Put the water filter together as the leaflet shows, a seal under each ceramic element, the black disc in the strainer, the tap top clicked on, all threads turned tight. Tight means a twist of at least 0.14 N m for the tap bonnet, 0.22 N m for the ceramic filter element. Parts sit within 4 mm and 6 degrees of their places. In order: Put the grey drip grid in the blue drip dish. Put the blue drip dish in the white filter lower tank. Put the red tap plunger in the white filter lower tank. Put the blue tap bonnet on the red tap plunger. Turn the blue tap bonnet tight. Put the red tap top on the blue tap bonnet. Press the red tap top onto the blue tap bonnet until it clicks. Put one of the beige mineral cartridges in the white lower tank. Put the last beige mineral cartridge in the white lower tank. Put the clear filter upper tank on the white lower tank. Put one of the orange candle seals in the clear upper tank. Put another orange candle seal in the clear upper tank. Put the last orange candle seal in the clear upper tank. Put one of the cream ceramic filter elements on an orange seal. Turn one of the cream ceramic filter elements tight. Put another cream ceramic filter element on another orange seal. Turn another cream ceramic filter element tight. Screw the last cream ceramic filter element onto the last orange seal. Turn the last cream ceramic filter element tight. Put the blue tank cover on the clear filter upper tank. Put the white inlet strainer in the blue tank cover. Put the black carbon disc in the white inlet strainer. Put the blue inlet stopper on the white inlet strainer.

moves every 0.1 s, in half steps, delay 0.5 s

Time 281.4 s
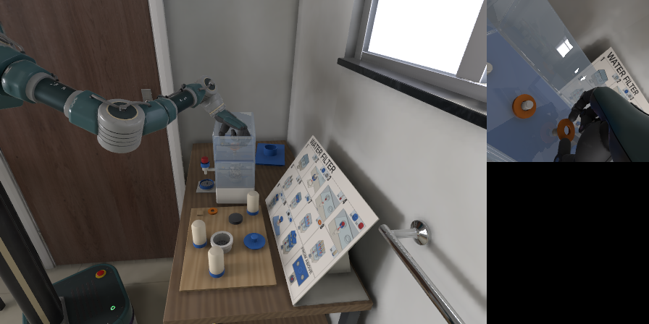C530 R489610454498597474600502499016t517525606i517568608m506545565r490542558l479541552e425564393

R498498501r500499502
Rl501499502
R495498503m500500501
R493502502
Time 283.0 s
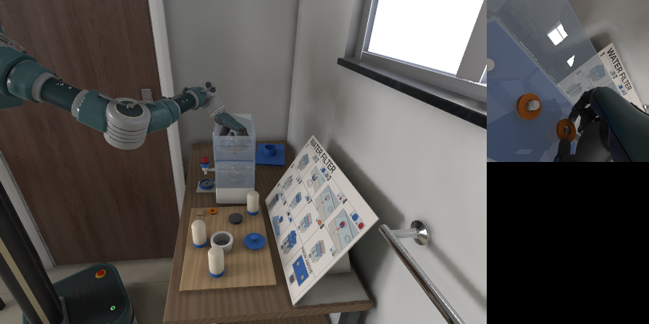C530 R489614454498594465600500494016t517525606i517568609m506544567r490541560l479540554e425566399

hold
hold
hold
hold
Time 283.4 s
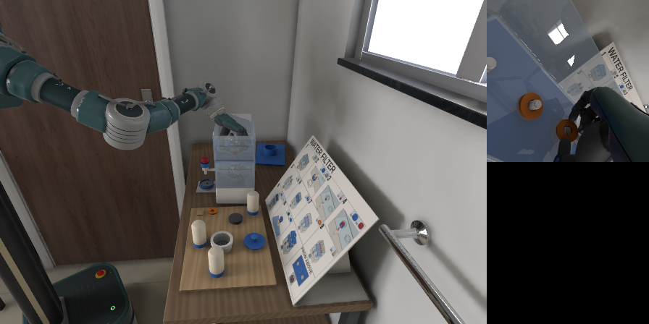C530 R489614454498594465600500494016t517525606i517568608m506544567r490541560l479540554e425566399

R496500499
hold
R496504501
R496506501
R498498499
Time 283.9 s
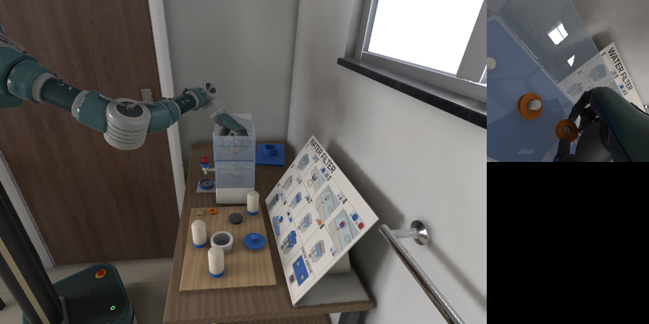C530 R489614454498594465600500494016t517525606i517568609m506544567r490541560l479540554e425566399

R498498499
hold
hold
hold
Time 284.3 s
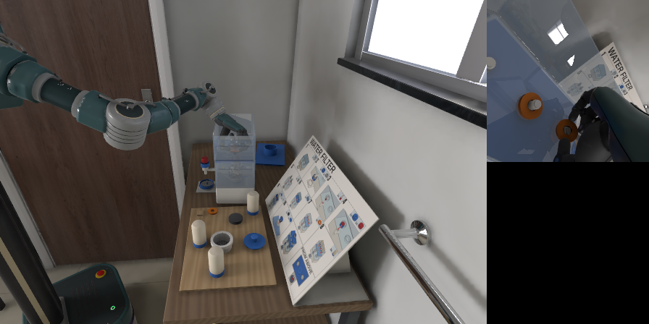C530 R489614454498594466600500494016t517525606i517569608m506544567r490541560l479540554e424566399

hold
hold
hold
R496500499
hold
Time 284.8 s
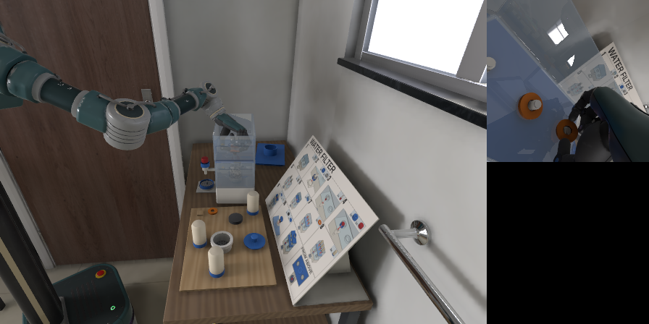C530 R489614454498594465600500494016t517525606i517568608m506544567r490541560l479540554e424566399

R498502499
R498504499
R498506499i501495498
R498508499t499502499
R498498499t499503499i501494498m500500499r500501499l500501499
hold
Rm500500498r500501498
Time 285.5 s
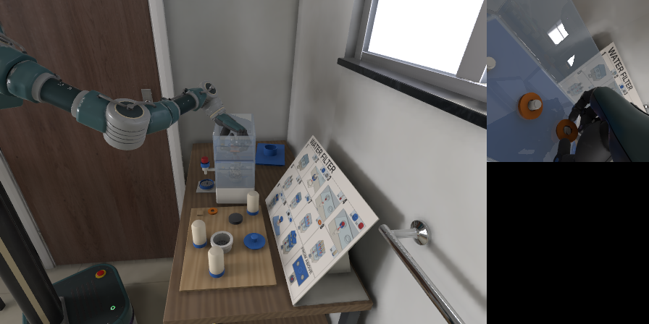C530 R489614454498594466600500494016t517525606i517568608m506544567r490541560l479540554e424566399

Rl500500499
hold
hold
R496492501t500502499i501496499
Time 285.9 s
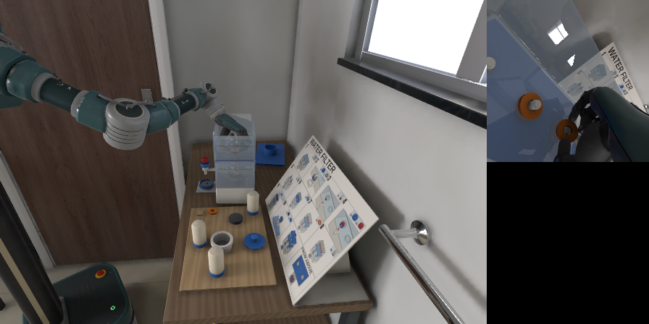C530 R489614454498594465600500494016t517525607i517568608m506544567r490542559l479541554e424566399

R495484503m500500501r500500501l500500501
R497480512m500500502r500499502
R496484522i500496499l501499502
R497494530
R497502532
R496510522
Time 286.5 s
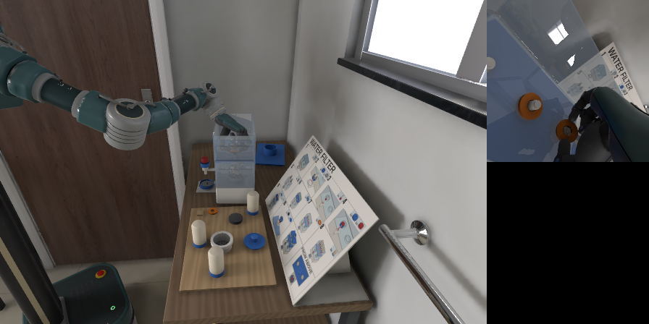C530 R489613454498594465600500494016t517525607i518568608m506544566r490542558l478541553e425566399

R495512509
R498510501
hold
hold
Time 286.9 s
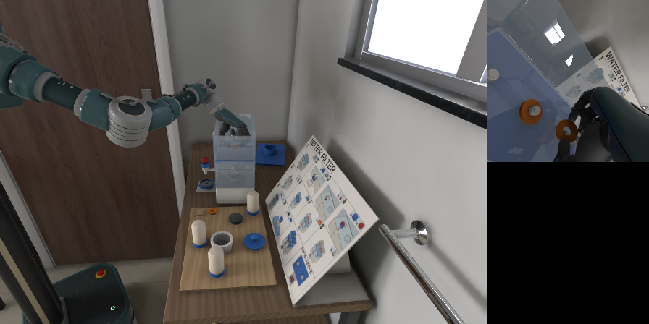C530 R489612459498594465600500494016t517525607i517568609m506544567r490541560l479540555e425565404

hold
hold
R496502499
R496504499
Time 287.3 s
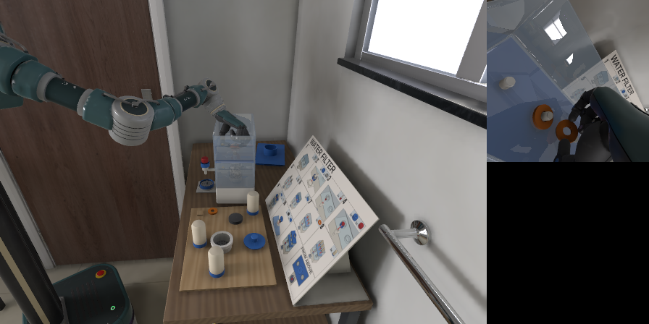C530 R489614460498594465600500494016t517525607i517568609m506544567r490541560l479540555e425566405

R496506499
R496506501
R498506501
R497506503
R497506503
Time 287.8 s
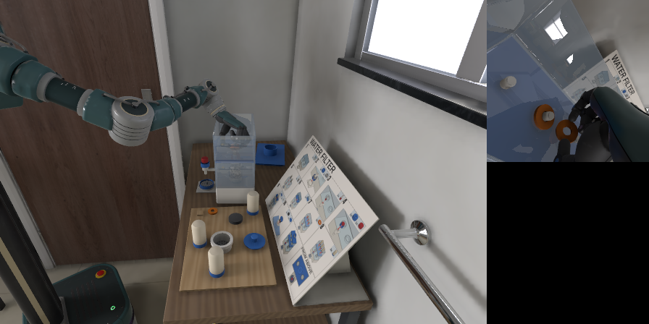C530 R489614460498594465600500494016t517525607i517568609m506544567r490541560l479540555e425567405

R498506501
hold
R496502501
Rt500503498i501495498m500500499l500501499
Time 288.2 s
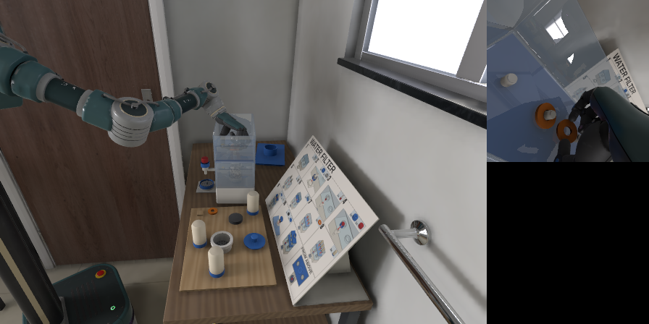C530 R489616460498594465600500494016t517525607i517568609m506544567r490541560l479540555e424567405

R498500501r499501499
Ri501494498m500500498r499501498l500501498
hold
R498496501
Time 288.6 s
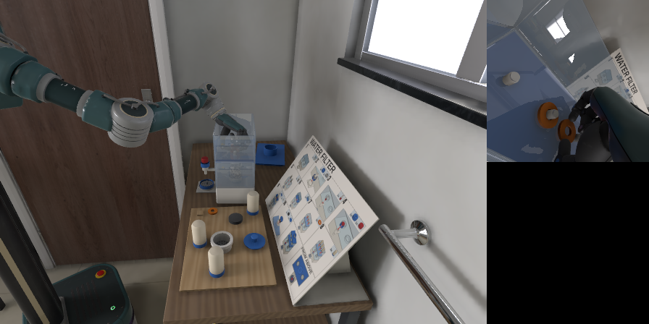C530 R489617460498594466600500494016t516525607i517568609m506544567r490541560l479540555e424567405

R498486501
R498478499i501495498
R499472496t500501499i501496498
R498476487m500500501r500500501l500499501
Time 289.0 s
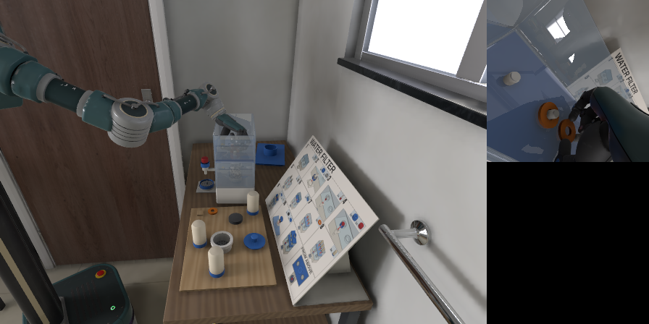C530 R489617460498594466600500494016t516525606i517568609m506544565r490542558l478541553e424567405

R497488474m500500502
R496498470502500499500t500502499r500500502l501499502
R497502474
R497502482
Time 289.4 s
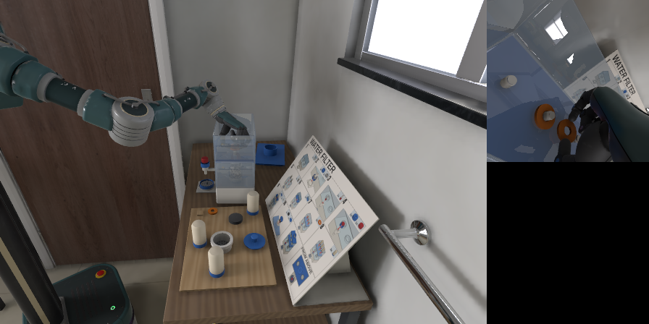C530 R489612460498594466600500494016t517525606i517568608m506544565r490542558l478541553e425566405

hold
hold
hold
hold
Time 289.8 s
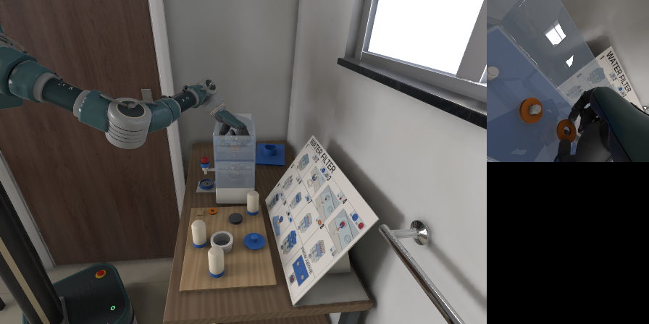C530 R489612455499594467600499494016t517525607i517568608m506544567r490542560l479540554e424566399

R499498498498500499500
R499498496
R499498498498500499500
hold
R496500499
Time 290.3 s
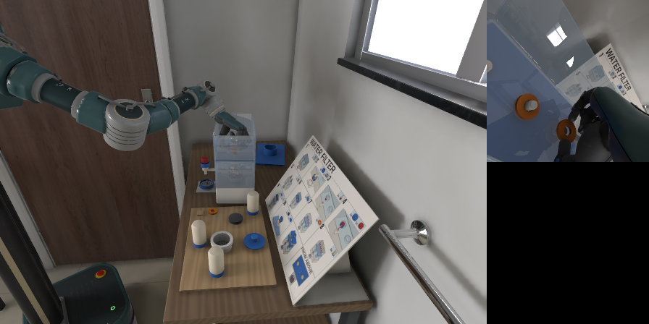C530 R489613454499594467600499494016t517525607i517568608m506544567r490542560l479540555e424566398

R496502499
hold
hold
hold
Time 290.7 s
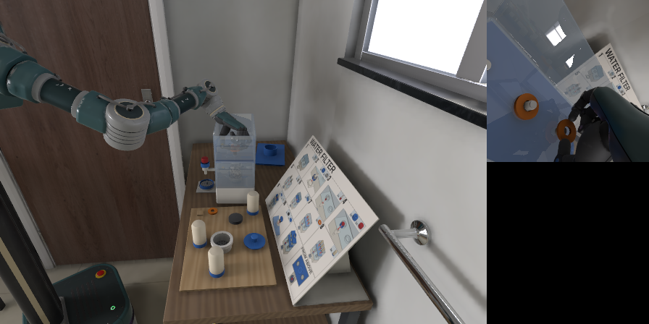C530 R490612453499594465600499494016t517525607i517568608m506544567r490542560l479540555e424566398

hold
hold
R498500501498500501500
R498500501496500501500
Rt500502499i500496499
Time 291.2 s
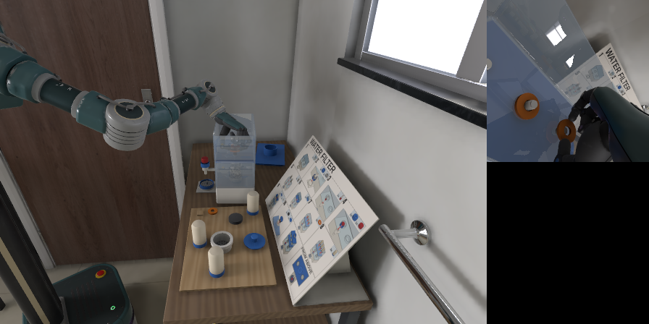C530 R489613453499594465600499494016t517525607i517568608m506544567r490542560l479540555e424566398

R496500501
hold
R498502499m500500501
R498502499
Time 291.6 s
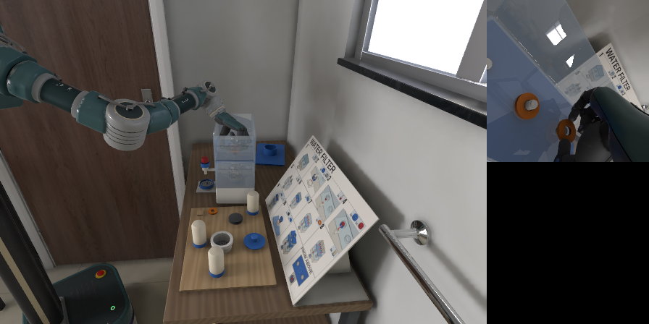C530 R489613453498593464600500494016t517525607i517568608m506544567r490542560l479540555e424566399

R496502499
R496504499
hold
R498502501
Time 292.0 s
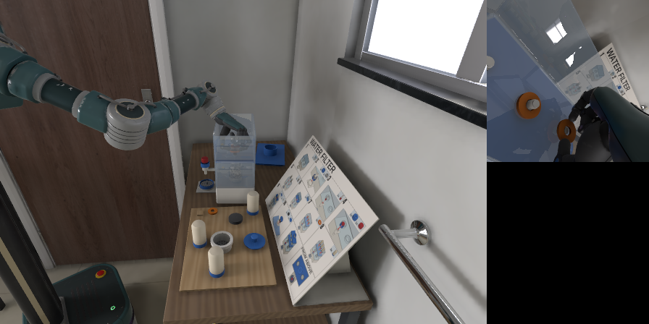C530 R489613453498593463600499494016t517525607i517568608m506544567r490542560l479540555e424566399

hold
hold
hold
hold
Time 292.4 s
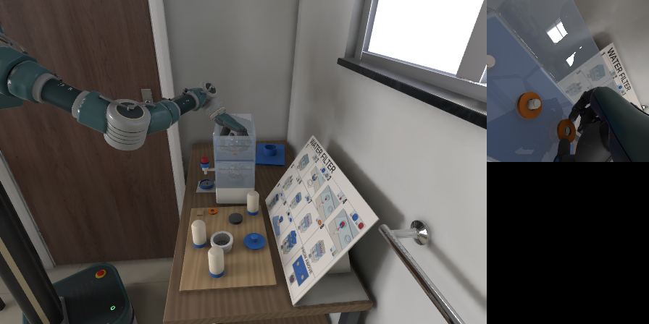C530 R489614453498593464600499494016t517525607i517568608m506544568r490542560l479540555e424567399

R498502501
R498504501
R496506499
R496504499
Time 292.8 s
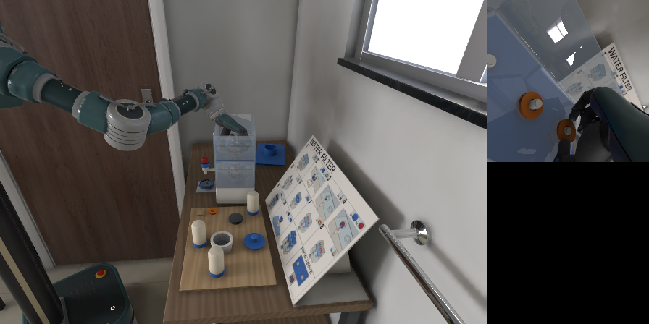C530 R489615453498593463600499494016t517525607i517568608m506544568r490542560l479540555e424567400

R498504499
R498502501
hold
hold
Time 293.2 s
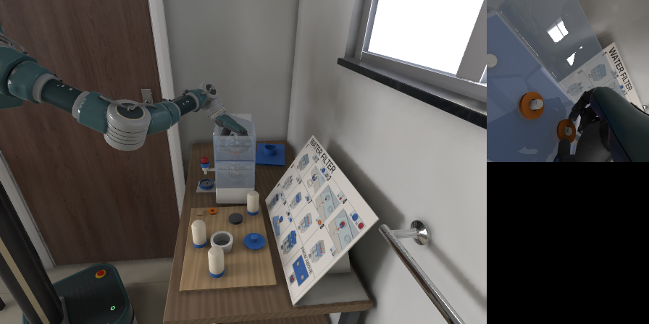C530 R489616453498593464600499494016t517525607i517568608m506544568r490542560l479540555e424567400

hold
R498500501500498500500t500501499i501497499
R496498501500496500500i500499500
Rt500499500i500501500
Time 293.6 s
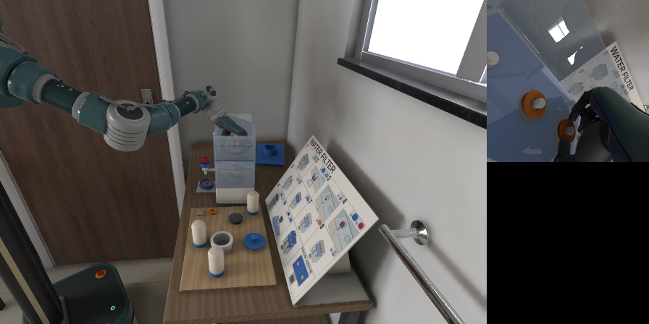C530 R490616453498593464600499494016t517525607i517568609m506544568r490542560l479540555e424567400

Rt500498500
R498498499t500497501i500502500
R498496499t499496500i499505499m500500502r500500502l500500502
R498484499500502500500m500500504r500498503l500499502e506488502
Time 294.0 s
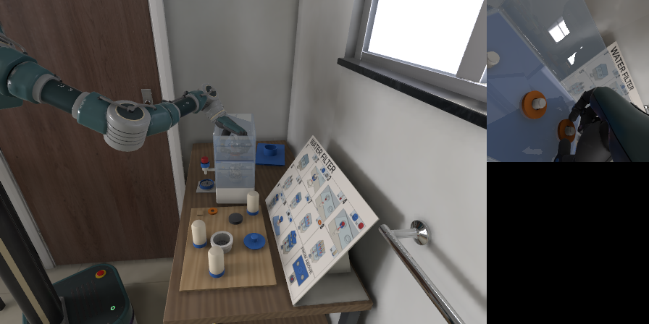C530 R490616453499593464600500495016t517525606i517568609m506544568r490542560l479540555e424567399

R498466499m500500505r500498503l500499503
R499448502501502498500i500501500r500499503
R497436503m500500502
R496420505t501500500r500500502l501500502
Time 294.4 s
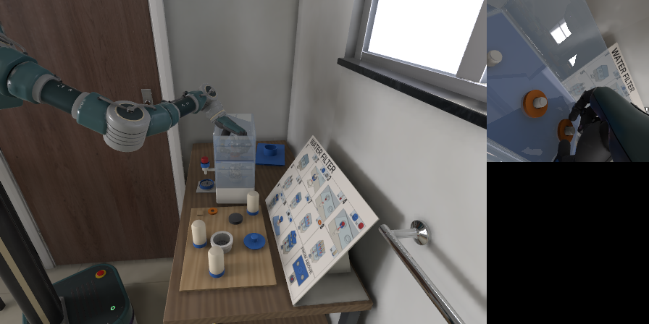C530 R489616454499593463600500496019t517523607i517570609m506544568r490542560l479540555e424567399

R495406503m500500501
R491396495504506499500
R484400483511512497500t500498500i500502500e510466480
R466444459525526493500t500497500i500503500e495490444
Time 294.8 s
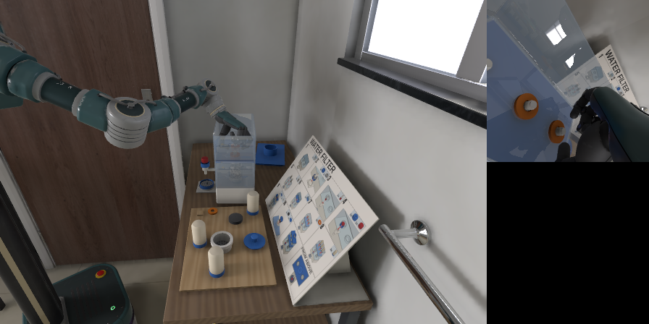C530 R490609454499593464600499494024t516520606i516574608m506544573r490540564l478539558e426563399

R449492437537538488500t499498500e478516412
R443522425542544485500e464526396
R442530427542544485500
R449540439537538488500
